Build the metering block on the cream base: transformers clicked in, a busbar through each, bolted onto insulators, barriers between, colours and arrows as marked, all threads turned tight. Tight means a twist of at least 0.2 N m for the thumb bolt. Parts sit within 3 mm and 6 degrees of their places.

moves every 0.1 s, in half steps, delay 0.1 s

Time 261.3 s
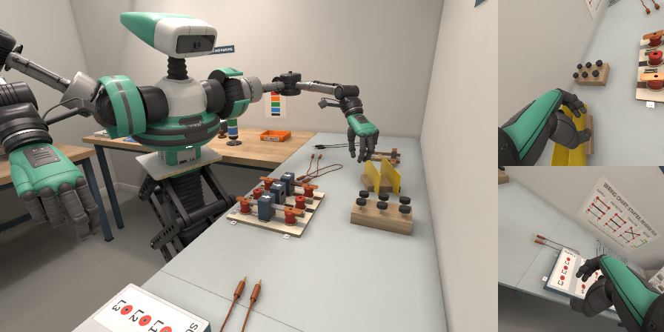C521 R435553343500600500580500440040t515519624i524574625m506574626r490541566l478539560e358477411 L592574464500600500468500595030t515475624i524431625m506431625r490460566l479461560e546521561

L590502589501466499500
L590502589501466499500
L590502589500468500500
L590502589500468500500
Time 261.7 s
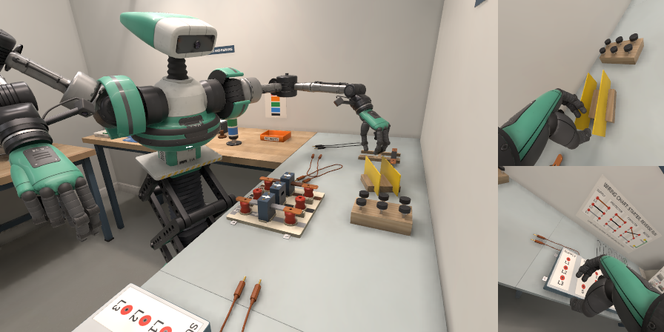C521 R436553343500600500580500440040t515519624i524574625m506574626r490541566l478539560e358477411 L611574483500600500447500585030t515475624i524431625m506431625r490460566l479461560e543522565

L590502589501468499500
L590504589501466499500
L591504587501466499500
L590504586501466499500
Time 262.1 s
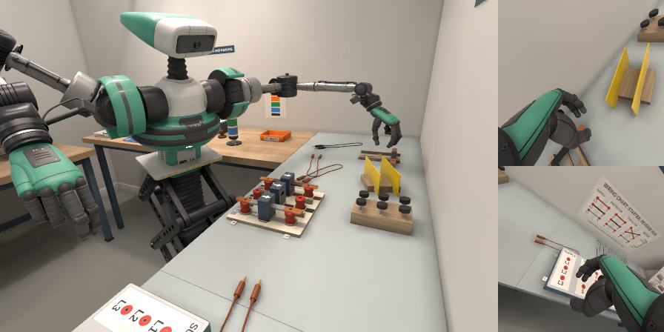C521 R435553343500600500580500440040t515519624i524574625m506574626r490541566l478539560e358477411 L629575501499600500429500570030t515475624i524431625m506431625r490460566l479461560e543522565

L587508583501468499500e524490465
L579514574500472497500e526488459
L561528555500480497500
L540544536501486499500
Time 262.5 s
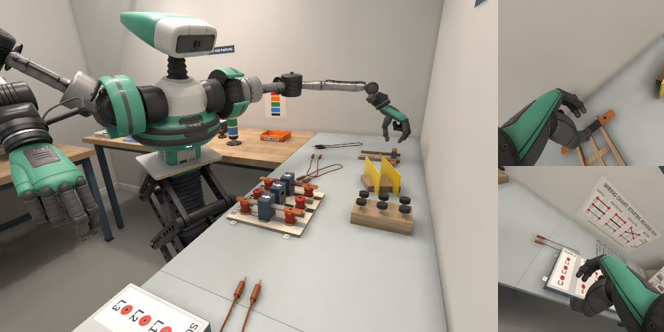C521 R436552343500600500580500440040t515519624i524574625m506574626r490541566l478539560e358477411 L646577518499600500415500552030t515475624i524431625m506431625r490460566l479461560e548521557

L521550519501492499500
L509546508
L501528501
hold
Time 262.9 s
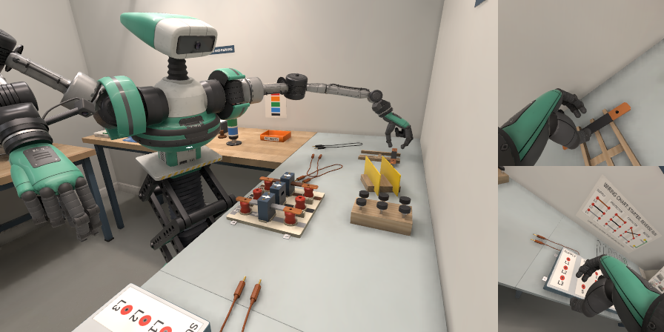C521 R436552343500600500580500440040t515519624i524574625m506574626r490541566l478539560e358477411 L652586523500600500411500546030t515475624i524431625m506431625r490460566l479461560e551523552

hold
hold
L500500500
hold
L499508501
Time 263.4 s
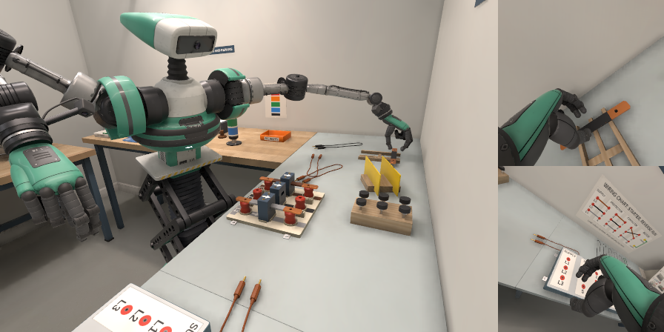C521 R435553343500600500580500440040t515519624i524574625m506574626r490541566l478539560e358477411 L652588523500600500411500547030t515475624i524431625m506431625r490460566l479461560e551523551

L495524506
L493538507499498501500
L496542504
L499532501
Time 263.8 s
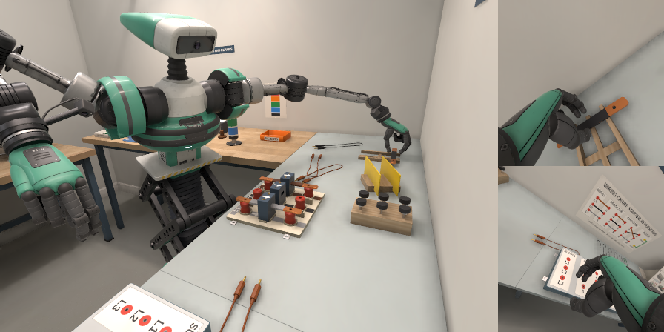C521 R435553343500600500580500440040t515519624i524574625m506574626r490541566l478539560e358477411 L651592524500600500411500546030t515475624i524431625m506431625r490460566l479461560e551524552

L500516500
hold
hold
hold
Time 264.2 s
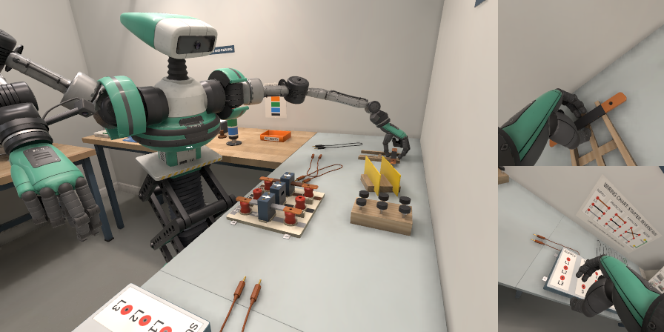C521 R436553343500600500580500440040t515519624i524574625m506574626r490541566l478539560e358477411 L651596524500600500411500546030t515475624i524431625m506431625r490460566l479461560e551526550

Lt500495500i500505500m500505500
Li500509500
Lt500495500i500504500m500505500
Lt500496500i499505500m500505500
Lt500500499i499500500m500501500
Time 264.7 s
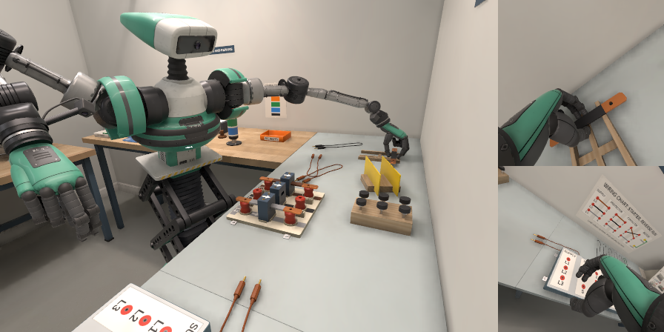C521 R436553343500600500580500440040t515519624i524574625m506574626r490541566l478539560e358477411 L651596524500600500411500546020t515471624i524437625m506436625r490460566l479461560e551526550

Lt500496499i499503500m500502499r500500499l500500499
Lt501491498i499504499m500503498r500500497l500500497
Lt501489497i500505498m500504498l501500497
L500486500r500500497
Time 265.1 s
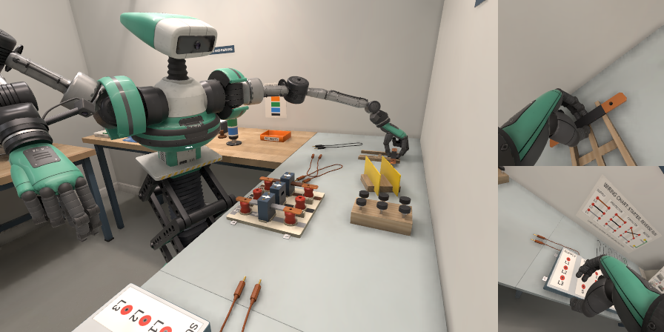C521 R436553343500600500580500440040t515519624i524574625m506574626r490541566l478539560e358477411 L651596524500600500411500546017t515469624i523438625m506437625r490460564l478461558e551526550

L499462499t501489497i500506498m500505498r500500497l501499498
L494442495m500506498l501500498
L487434488501498499500r500500497l500500498
L475438477500494500500r500500497l500500498
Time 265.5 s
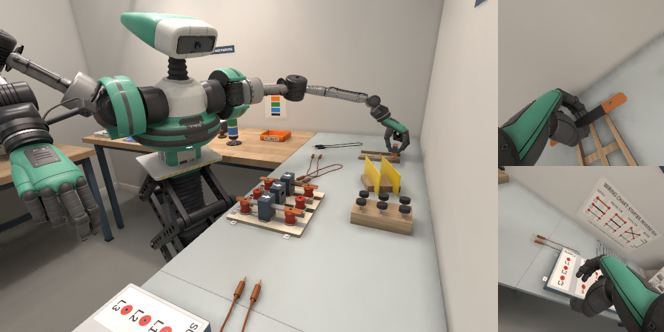C521 R436552343500600500580500440040t515519624i524574625m506574626r490541566l478539560e358477411 L651589524500600500411500546016t515469624i524438625m506438625r490460561l479460555e550524553

L460444464500490500500
L442456448500486500500r500499497l500499498
L424470432500482500500
L413480420500478500500
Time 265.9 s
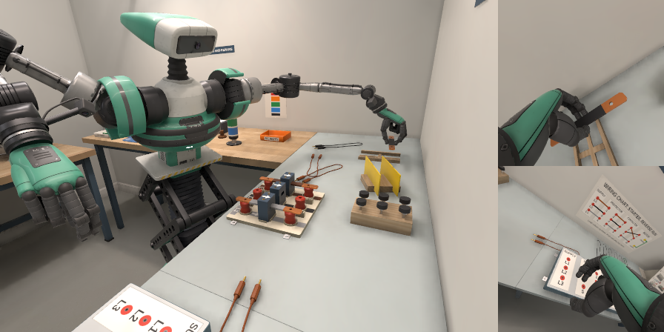C521 R436552343500600500580500440040t515519624i524574625m506574626r490541566l478539560e358477411 L641579515500600500408500538016t515469624i524438625m506438625r490459558l479460553e545522562

L408484414500476500500r499499499l500499499
L405486412500476500500
L403488410499478501500
L405488412500478503500r500499499l500499499
